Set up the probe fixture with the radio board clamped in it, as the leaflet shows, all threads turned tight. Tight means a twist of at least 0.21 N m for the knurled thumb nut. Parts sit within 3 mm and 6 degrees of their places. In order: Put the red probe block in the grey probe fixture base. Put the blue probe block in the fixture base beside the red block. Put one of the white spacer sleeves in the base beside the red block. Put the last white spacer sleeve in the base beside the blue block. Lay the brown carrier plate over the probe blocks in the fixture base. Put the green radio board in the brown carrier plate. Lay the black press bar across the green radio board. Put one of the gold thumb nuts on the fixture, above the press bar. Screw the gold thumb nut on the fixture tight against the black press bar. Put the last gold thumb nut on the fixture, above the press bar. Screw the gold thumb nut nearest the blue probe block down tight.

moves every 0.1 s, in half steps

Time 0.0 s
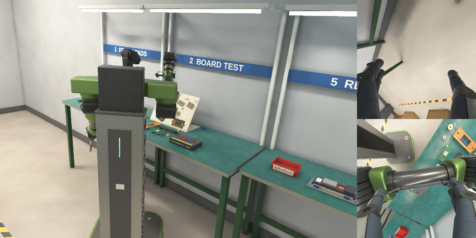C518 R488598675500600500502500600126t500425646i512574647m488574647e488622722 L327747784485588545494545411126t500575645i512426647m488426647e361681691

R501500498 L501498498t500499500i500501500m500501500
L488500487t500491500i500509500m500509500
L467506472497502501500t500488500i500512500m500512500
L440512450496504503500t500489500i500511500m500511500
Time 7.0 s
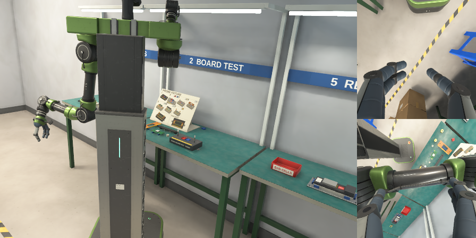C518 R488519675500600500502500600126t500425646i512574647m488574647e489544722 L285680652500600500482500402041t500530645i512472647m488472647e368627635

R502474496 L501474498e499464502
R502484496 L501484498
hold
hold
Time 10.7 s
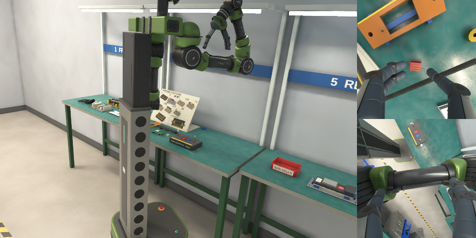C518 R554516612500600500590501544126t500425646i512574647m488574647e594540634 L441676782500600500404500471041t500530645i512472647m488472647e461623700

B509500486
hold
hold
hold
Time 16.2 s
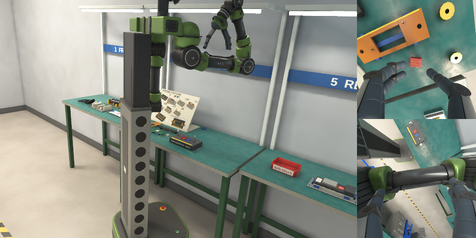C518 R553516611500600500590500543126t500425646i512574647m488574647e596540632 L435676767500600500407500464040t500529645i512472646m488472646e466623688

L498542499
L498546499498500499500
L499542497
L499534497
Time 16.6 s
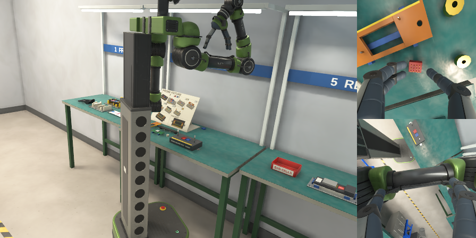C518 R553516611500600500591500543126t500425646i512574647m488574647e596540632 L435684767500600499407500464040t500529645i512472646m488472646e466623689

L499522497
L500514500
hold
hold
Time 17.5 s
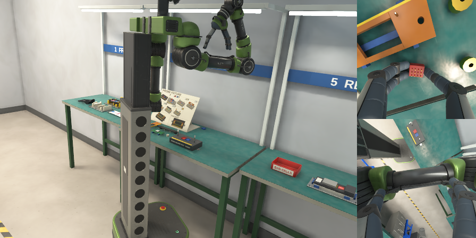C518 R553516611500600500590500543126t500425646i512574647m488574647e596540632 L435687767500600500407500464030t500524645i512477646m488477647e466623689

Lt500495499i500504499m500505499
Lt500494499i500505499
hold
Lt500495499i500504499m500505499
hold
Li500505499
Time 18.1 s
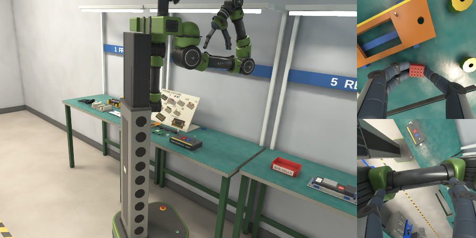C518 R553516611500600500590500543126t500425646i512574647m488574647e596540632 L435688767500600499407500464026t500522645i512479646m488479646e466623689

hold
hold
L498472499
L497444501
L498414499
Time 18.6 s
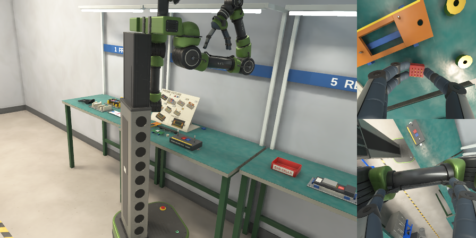C518 R553516611500600500590500543126t500425646i512574647m488574647e596540632 L435682767500600500407500464026t500522645i512479646m488479646e466623689

L505406498500504500500
L529422501501512498500
L555450505501526498500
L592474508501542498500
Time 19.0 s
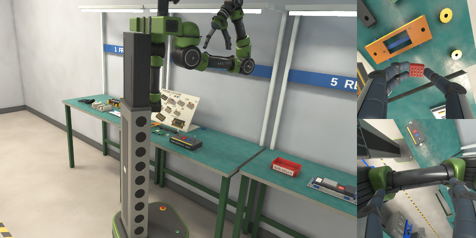C518 R553516611500600500590500543126t500425646i512574647m488574647e596540632 L441670768501600500404501472026t500522645i512479646m488479646e466623688

L623486505499556497500
L645490497499566497500
L657490487500572496500
L660490471500576496500
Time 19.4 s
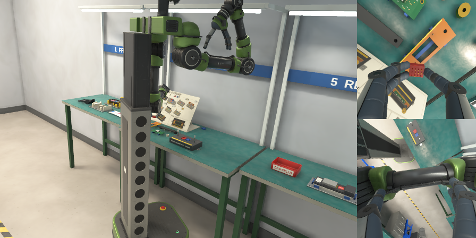C518 R554516611500600500590500543126t500425646i512574647m488574647e596540632 L465668768501600499401501510026t500522645i512479646m488479646e464623683

L659490459500578496500
L654490443500580496500
L649490429500582496500
L641488414500584496500
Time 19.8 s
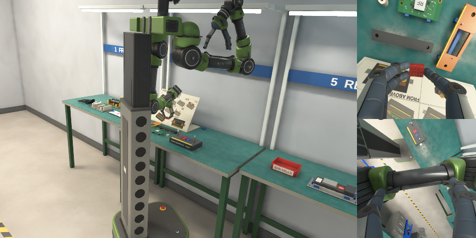C518 R553516611500600500590500543126t500425646i512574647m488574647e596540632 L488667760501600498413502549026t500522645i512479646m488479646e459622679

L634486402499584497500
L624486387499586497500
L613486378497588496500
L599486366497588496500
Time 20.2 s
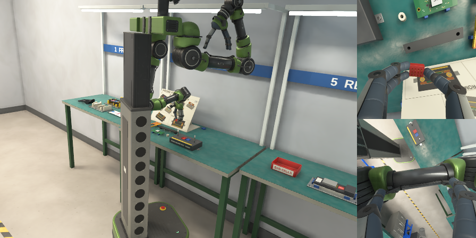C518 R554516611500600500590500543126t500425646i512574647m488574647e596540632 L512664740500600498452502588026t500522645i512479646m488479646e450621678

L587484358497590496500
L571482350499592497500
L556480344499594497500
L536480339499596497500
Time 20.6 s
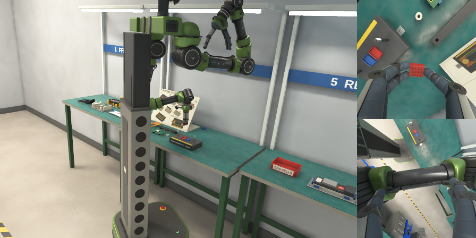C518 R554516611500600500590500543126t500425646i512574647m488574647e596540632 L524661715500600498504502600026t500522645i512479646m488479646e440620684

L521480338499596497500
L506480351499588497500
L494484369498578499500
L488498400498560499500
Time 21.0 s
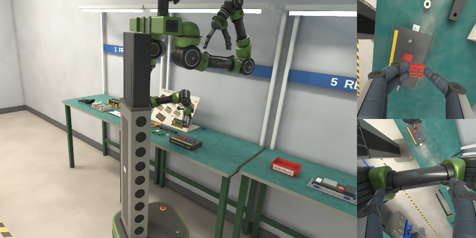C518 R553516611500600500590500543126t500425646i512574647m488574647e596540632 L525658691499600499551501586026t500522645i512479646m488479646e435618696

L489516428498544499500
L492546458498526499500
L496572480
L496580494
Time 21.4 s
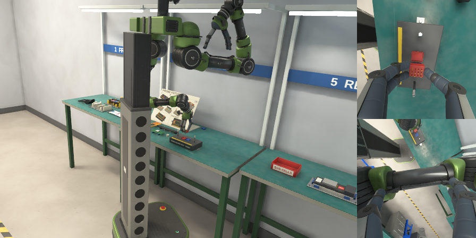C518 R554516611500600500591500543126t500425646i512574647m488574647e596540632 L525665684499600499564501577026t500522645i512479646m488479646e434617702

L496570498
L496544498
hold
hold
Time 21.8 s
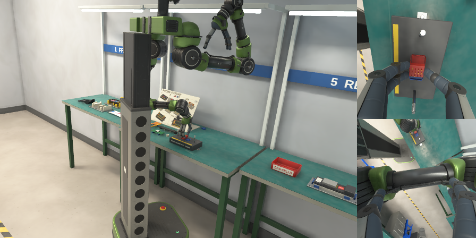C518 R554516611500600500591500543126t500425646i512574647m488574647e596540632 L524674684499600499564502577026t500522645i512479646m488479646e433617702

L498500499
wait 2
L497500501
L493500505502500501500
L489498508
L488498510503500499500
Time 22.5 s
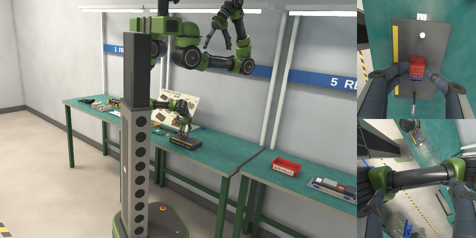C518 R554516611500600500590500543126t500425646i512574647m488574647e596540632 L524674684499600499564501577026t500522645i512479646m488479646e432616703

L489498508503500499500
L490502506
L492504503502500501500
L495508502
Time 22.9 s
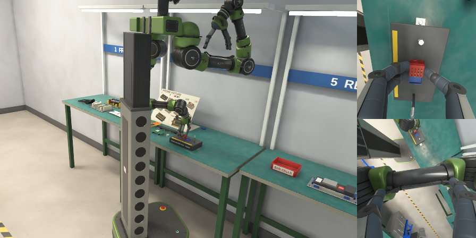C518 R553516611500600500591500543126t500425646i512574647m488574647e596540632 L522674686499600500564500577026t500522645i512479646m488479646e431616703

L497510501
L498512499
L498514499
L498514499
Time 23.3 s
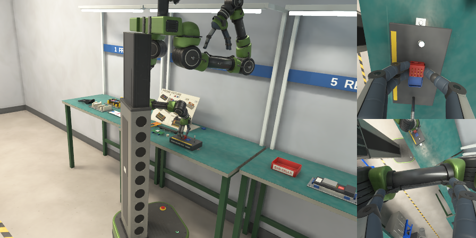C518 R554516611500600500590500543126t500425646i512574647m488574647e596540632 L522676686499600500564500577026t500522645i512479646m488479646e431616703

hold
hold
hold
Lt500497499i500502500m500502500
Lt500499500i500501500m500501500
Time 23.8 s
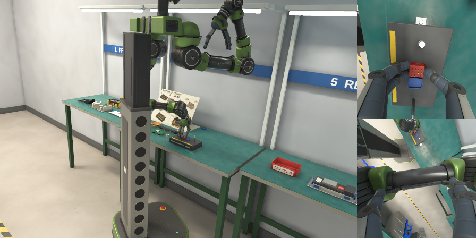C518 R553516611500600500590500543126t500425646i512574647m488574647e596540632 L522677686499600500564500577026t500522645i512479646m488479646e431616703

Lt500501500i500499500m500499500
Lt500503500i500497500m500497500
Lt500503500i500497500m500497500
hold
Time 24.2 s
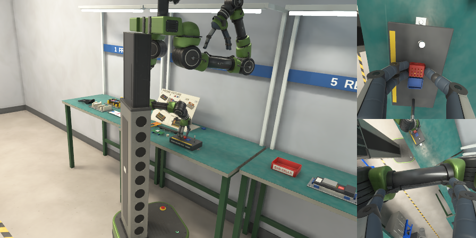C518 R554516611500600500591500543126t500425646i512574647m488574647e596540632 L522677686499600500564500577030t500524645i512477646m488477647e431616703

Lt500502500m500498500
Lm500498500
L499490497t500504500i500497500m500494500
L499470497t500505500m500494500
L500440500t500503500i500497500m500496500
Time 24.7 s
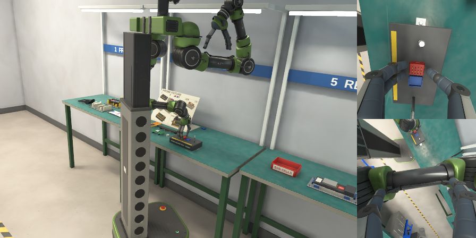C518 R554516611500600500590500543126t500425646i512574647m488574647e596540632 L522675686499600500564500577040t500530645i512473647m488471646e431616703

L502408501500498500500m500499500
L518398518500488500500m500501500
L552414548500470500500
L582448581500452500500
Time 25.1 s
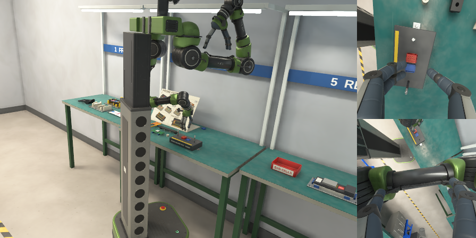C518 R553516611500600500591500543126t500425646i512574647m488574647e596540632 L527660690499600500556501583041t500530645i512472647m488471646e433617700

L602480605502440501500
L605504615503434499500
L601520624503432499500
L594528630503432499500
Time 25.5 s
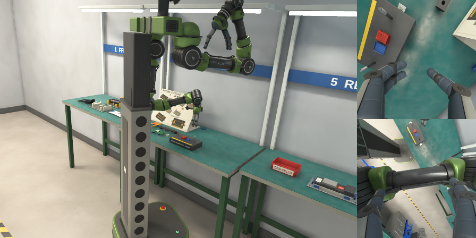C518 R554516611500600500590500543126t500425646i512574647m488574647e596540632 L544660710499600499522501598041t500530645i512472647m488472646e454623689

L584532636503432499500
L575534640503432499500
L566534645503430499500
L557534649503432499500
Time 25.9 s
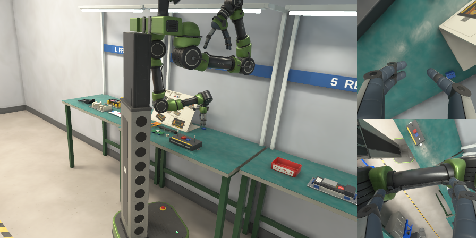C518 R554516611500600500590500543126t500425646i512574647m488574647e596540632 L557666733499600499482501598041t500530645i512472647m488472646e476623692

L549534652503432499500
L540534648503436499500
L530532636503442499500
L522532612503452499500
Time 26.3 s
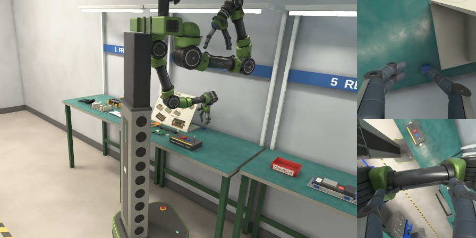C518 R554516611500600500591500543126t500425646i512574647m488574647e596540632 L564672758499600499448500585041t500530645i512472647m488472646e494618703

L514534583501464498500
L508530551501478498500
L503520526
L501508507503496499500
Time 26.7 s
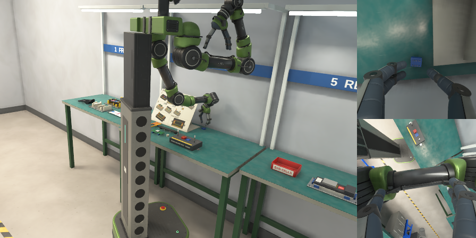C518 R554516611500600500590500543126t500425646i512574647m488574647e596540632 L566677767500600499437500578041t500530645i512472647m488472646e502613710

hold
hold
hold
L496512498
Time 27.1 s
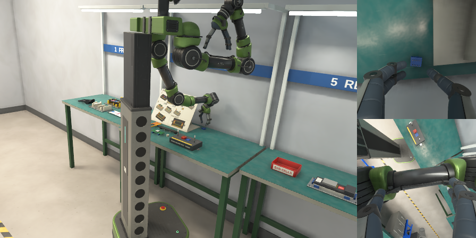C518 R553516611500600500590500543126t500425646i512574647m488574647e596540632 L566677767500600500437500578041t500530645i512472647m488472646e502613710

L496526498
L495538497
L496542498
L497538496
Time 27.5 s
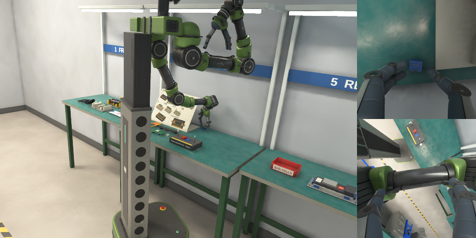C518 R554516611500600500590500543126t500425646i512574647m488574647e596540632 L566683767500600500437500578041t500530645i512472647m488472646e502613710

L497532496500498500500
L499522497
L498514499
hold
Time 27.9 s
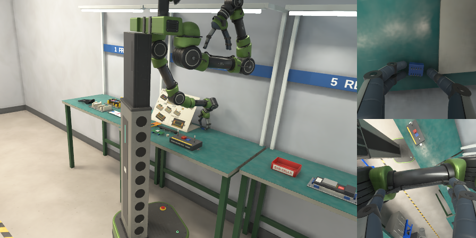C518 R554516611500600500590500543126t500425646i512574647m488574647e596540632 L566687767500600500436500577041t500530645i512472647m488472646e503613711

hold
hold
Lt500492500i500508500m500508500
Lt500489500i500511500m500511500
Lt500495500i500504500m500504500
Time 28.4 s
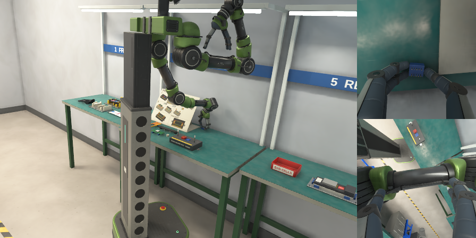C518 R553516611500600500591500543126t500425646i512574647m488574647e596540632 L566687767500600500436500577028t500523645i512478647m488478647e503613711

Lt500497499i500504499m500503499
Lt500495498i500505498m500504498
hold
Lt500494499m500504499
Lt500495499
hold
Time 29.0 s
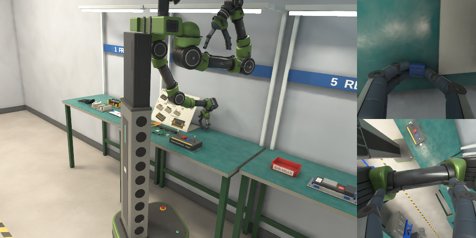C518 R554516611500600500590500543126t500425646i512574647m488574647e596540632 L566688767500600500436500577026t500522645i512479646m488479646e503613711

hold
L502474496500502500500
L509450491500504500500
L529438474500508500500
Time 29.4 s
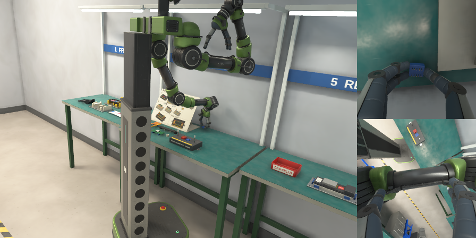C518 R554516611500600500590500543126t500425646i512574647m488574647e596540632 L567683766500600500437500578026t500522645i512479646m488479646e503613711

L548440453500514500500
L556446432500524500500
L548448417500532500500
L515446403498540499500
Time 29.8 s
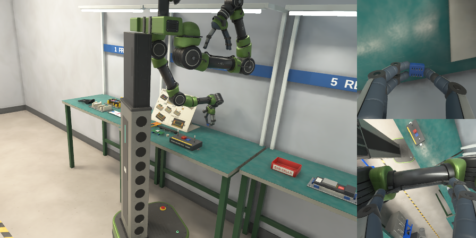C518 R554516611500600500590500543126t500425646i512574647m488574647e596540632 L575674755500600500449500586026t500522645i512479646m488479646e505613707

L480442392498548499500
L447438382498556499500
L425438373499562502500
L414442368499566502500
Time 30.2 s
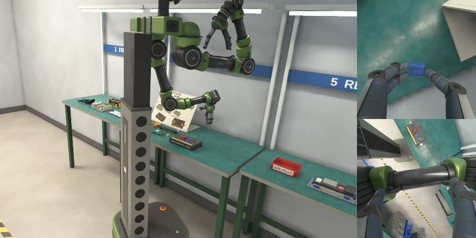C518 R553516611500600500590500543126t500425646i512574647m488574647e596540632 L569665737500600500475500597026t500522645i512479646m488479646e491620697

L409450365499566502500
L404464365497566501500
L401478363497566501500
L399490362497566501500
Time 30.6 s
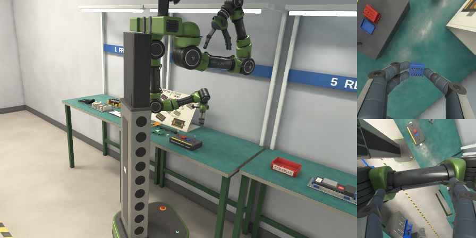C518 R554516611500600500591500543126t500425646i512574647m488574647e596540632 L554658714499600500513500599026t500522645i512479646m488479646e468623690

L399496362497566501500
L402500366497564501500
L406504375496560500500
L421516393496550500500
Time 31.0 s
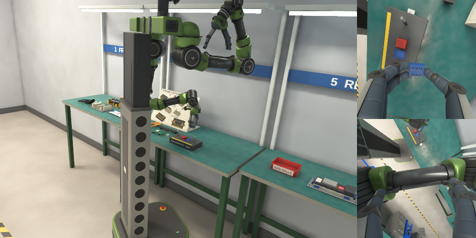C518 R553516611500600500591500543126t500425646i512574647m488574647e596540632 L536658689499600500552500585026t500522645i512479646m488479646e447621693

L438532418496540500500
L462556447497524501500
L479576471
L490578488498504499500
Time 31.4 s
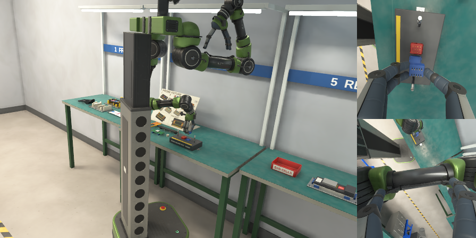C518 R554516611500600500590500543126t500425646i512574647m488574647e596540632 L530667681499600499563501577026t500522645i512479646m488479646e440619700

L496568496498502499500
L496544498
hold
hold
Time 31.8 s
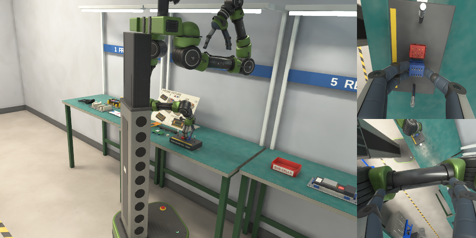C518 R554516611500600500590500543126t500425646i512574647m488574647e596540632 L529675680499600499564502577026t500522645i512479646m488479646e439619701

hold
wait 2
L497498496503500499500
L497500496505500498500
L497502496
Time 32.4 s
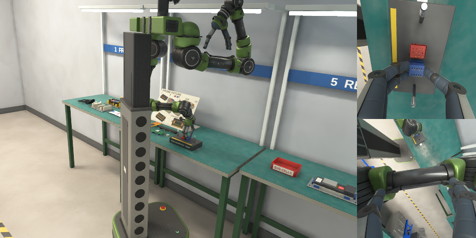C518 R554516611500600500591500543126t500425646i512574647m488574647e596540632 L529675680499600500564501577026t500522645i512479646m488479646e439619701

L499506497
L498508499
L498512499
L498512499
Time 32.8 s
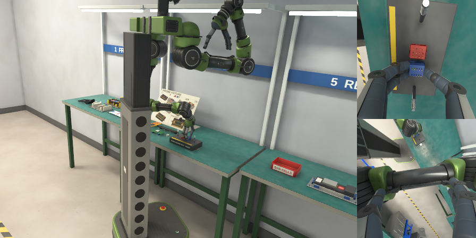C518 R554516611500600500590500543126t500425646i512574647m488574647e596540632 L529676680500600501564500577026t500522645i512479646m488479646e439619701

L498512499
L498508499
hold
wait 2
Lt500496499i500503500m500503500
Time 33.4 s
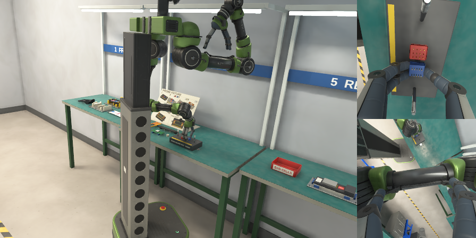C518 R553516611500600500590500543126t500425646i512574647m488574647e596540632 L529677680500600501564500577026t500522645i512479646m488479646e439619701

Lt500499500i500501500m500501500
Lt500501500i500499500m500499500
Lt500503500i500498500m500498500
Lt500503500i500497500m500497500
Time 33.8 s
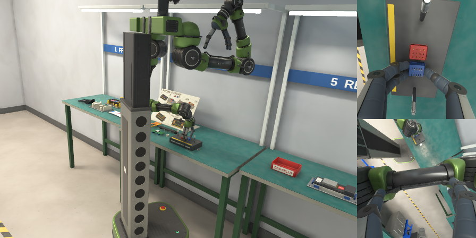C518 R554516611500600500591500543126t500425646i512574647m488574647e596540632 L529677680500600501564500577028t500523645i512478646m488478646e439619701

hold
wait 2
L498496499i500499500m500499500
L498478499
L498454499i500499500m500499500
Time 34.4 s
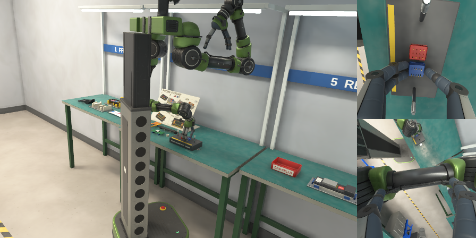C518 R554516611500600500590500543126t500425646i512574647m488574647e596540632 L529677680500600501564500577033t500526645i512475646m488475646e439619701

L498426499t500501500
L498408499t500497500i500503500m500503500
L498410499i500502500m500502500
L498426499i500503500m500503500
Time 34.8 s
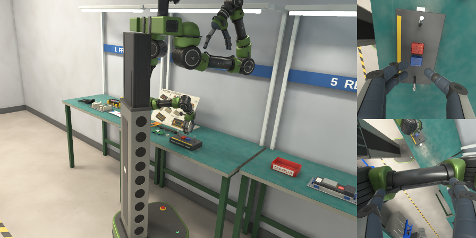C518 R554516611500600500591500543126t500425646i512574647m488574647e596540632 L529665680500600501564499577032t500525645i512476646m488476646e440619701

L498454499t500498500
Lt500495498i500504499m500504499
Lt500499500i500501500m500501500
Lt500501501m500500501
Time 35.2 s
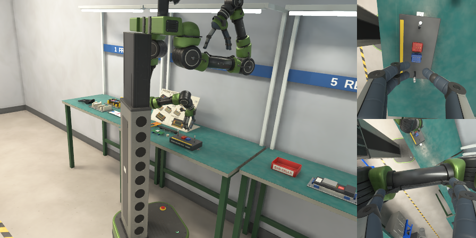C518 R554516611500600500590500543126t500425646i512574647m488574647e596540632 L529658680500600501564500577025t500521645i512479646m488479646e441619701

Lt500503501i500499501
hold
Lt500501500 B495501505
B483504517
B468508532
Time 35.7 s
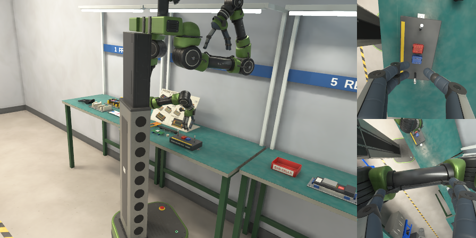C518 R553516612499600500590501544126t500425646i512574647m488574647e593540634 L527658681499600501562500578028t500523645i512478647m488478647e437619700

B455511545
B448512552
B448512552
B455511545
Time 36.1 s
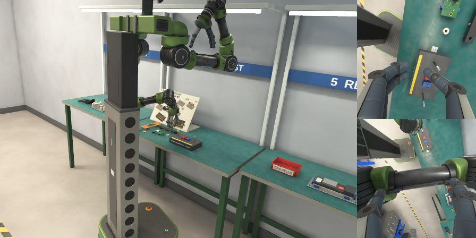C518 R530515619500600500582500557126t500425646i512574647m488574647e571539647 L496657683500600501551499586028t500523645i512478647m488478647e406619689

B468508533
B484504517
hold
hold
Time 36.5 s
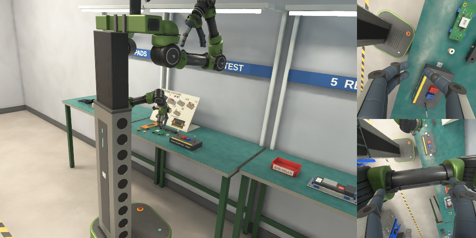C518 R522515620501600500579500562126t500425646i512574647m488574647e561541650 L483657682500600501545499589028t500523645i512478647m488478647e395620683

hold
hold
hold
hold
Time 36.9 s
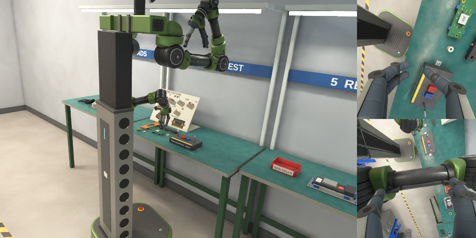C518 R525516621500600500579500562126t500425646i512574647m488574647e561540651 L486658683500600501545500589028t500523645i512478647m488478647e395619683

hold
hold
hold
hold
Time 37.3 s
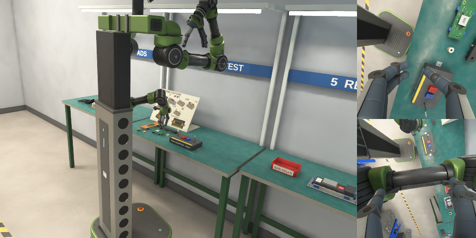C518 R524516621500600500579500562126t500425646i512574647m488574647e561540651 L485658683500600501545500589028t500523645i512478647m488478647e395619683

hold
hold
R495496497 L496496498
R496490498e500492500 L498490499e501490498
